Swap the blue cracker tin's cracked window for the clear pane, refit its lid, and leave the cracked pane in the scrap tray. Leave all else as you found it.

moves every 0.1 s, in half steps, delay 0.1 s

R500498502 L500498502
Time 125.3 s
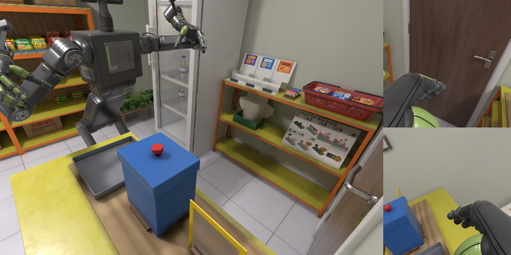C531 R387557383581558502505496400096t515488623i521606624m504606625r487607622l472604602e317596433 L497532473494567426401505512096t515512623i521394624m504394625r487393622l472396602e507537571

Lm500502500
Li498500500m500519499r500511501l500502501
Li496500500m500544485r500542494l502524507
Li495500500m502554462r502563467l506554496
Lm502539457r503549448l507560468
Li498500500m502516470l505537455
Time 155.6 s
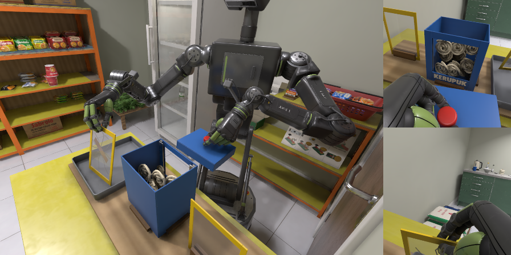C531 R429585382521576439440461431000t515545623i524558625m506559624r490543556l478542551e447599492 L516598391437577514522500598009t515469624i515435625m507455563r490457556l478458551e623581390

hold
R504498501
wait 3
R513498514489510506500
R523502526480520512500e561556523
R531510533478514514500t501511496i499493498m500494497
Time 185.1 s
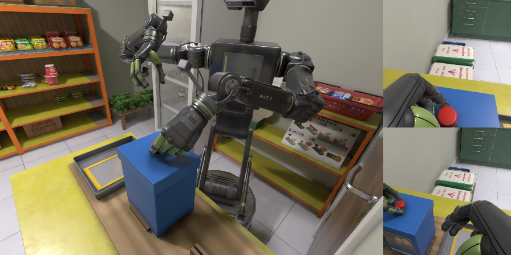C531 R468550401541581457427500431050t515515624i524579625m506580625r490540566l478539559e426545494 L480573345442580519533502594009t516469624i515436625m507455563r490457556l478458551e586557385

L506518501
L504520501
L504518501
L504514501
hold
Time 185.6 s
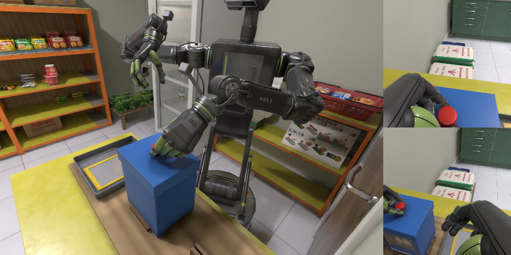C531 R468550401541581457427500431050t515515624i524579625m506580625r490540566l478539559e426545494 L480575345442579519533502594009t516469624i516436625m507455563r490457556l478458551e586558385

hold
L502514502503498493500
L502514500506498491500t499485495
L502514500508500490500
L504514501507500493500
hold
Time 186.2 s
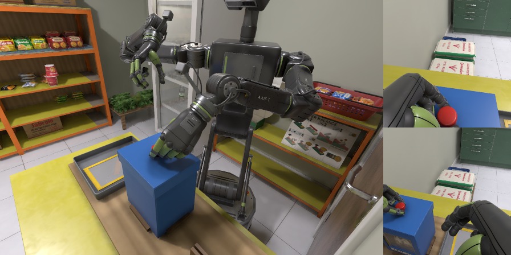C531 R468550401541581457427500431050t515515624i524579625m506580625r490540566l478539559e426545494 L480575345445581521533498594009t516469624i516436624m507455563r490457556l478458551e583556386

L505514503503500495500
hold
hold
L507504503500500500500t500488497i501510498
L507494503497500505500t500496499i500504499
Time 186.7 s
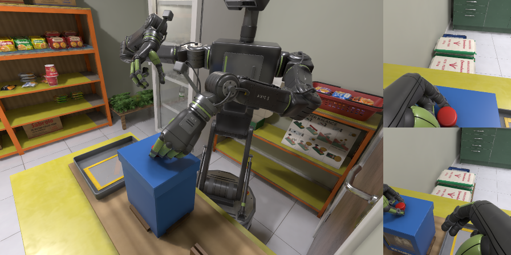C531 R468550401541581457427500431050t515515624i524579625m506580625r490540566l478539559e426545494 L480575345446581522533496594009t515470624i516436624m507455563r490457556l478458551e583556386

L507492503497500505500t500501500i500499500
L505490503
L505490503t500502500i501499500
Lt500504500i500497500
Lt500512500i500490500m500501504r500501502l500502503
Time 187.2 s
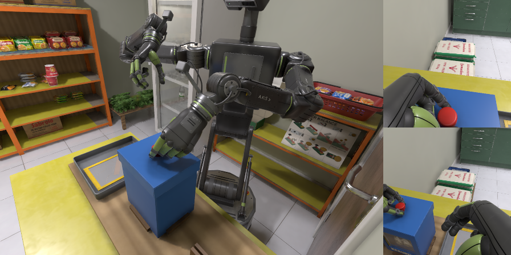C531 R468550400541581457427500431050t515515624i524579625m506580625r490540566l478539559e426545494 L480575345445581520533499594013t515472624i516432625m507455563r490457556l478458551e585557385

Li500489500m500501506r500502506l500501503
Li500493500m500500506l500501503
L502498502i500499500m500500506l501502504
Lm500500505r500500502
Lm500500504r500500502l501501503
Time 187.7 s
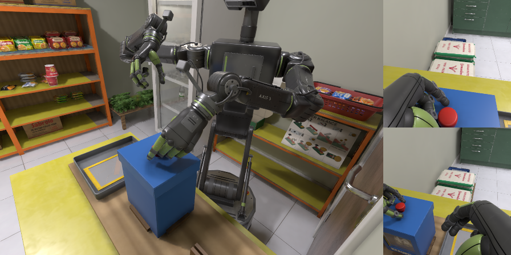C531 R468550400541581457427500431050t515515624i524579625m506580625r490540566l478539559e426545494 L480574345445581520533499594030t515484624i516422625m507456570r490459562l478460555e585556385

Lr500500502
L504496501t500501500i500499500r500500502l500500502
L508488500r500500502
L516474497t500503500i500497500
L528454495l500500501e521474492
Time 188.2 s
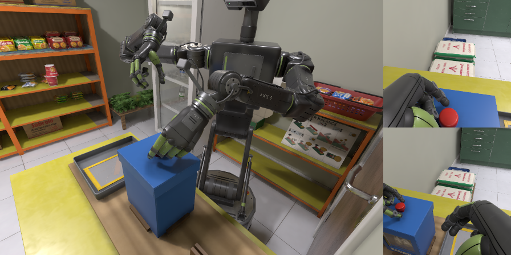C531 R468550400541581457427500431050t515515624i524579625m506580625r490540566l478539559e426545494 L481573345445581521533499594031t515485624i516422625m507456574r490459565l479461559e585556385

L540436499t500504500i500496500
L548428517500498502500
L549426536501498504500t500504500i500496500
L545430544501498506500
L539438546501498506500
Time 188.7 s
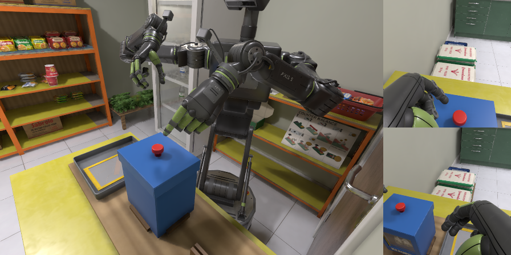C531 R468550400541581457427500431050t515515624i524579625m506580625r490540566l478539559e426545494 L492555349442579520532500595039t515490624i515416625m507456574r490459566l478461560e594550382

L529458535t500501500
L518474521500500502500
L510486510
hold
hold
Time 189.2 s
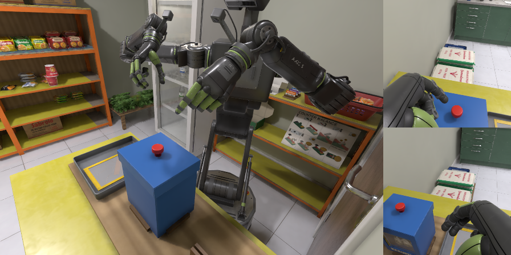C531 R468550400541581457427500431050t515515624i524579625m506580625r490540566l478539559e426545494 L497547355440578519531500595041t515492624i515415625m507456574r490459566l478461560e600547381

hold
hold
hold
hold
hold
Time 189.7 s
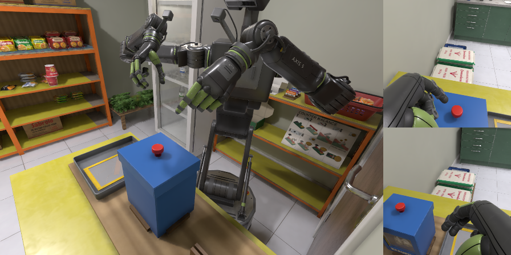C531 R468550400541581457427500431050t515515624i524579625m506580625r490540566l478539559e426545494 L497547355440578519531500595041t515492624i515415625m507456574r490459566l478461560e600547381

hold
hold
hold
hold
hold
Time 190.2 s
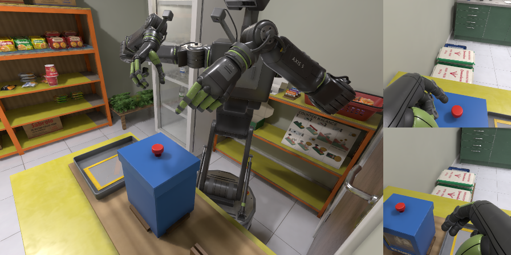C531 R468550400541581457427500431050t515515624i524579625m506580625r490540566l478539559e426545494 L497547355440578519531500595041t515492624i515415625m507456574r490459566l478461560e600547381

done
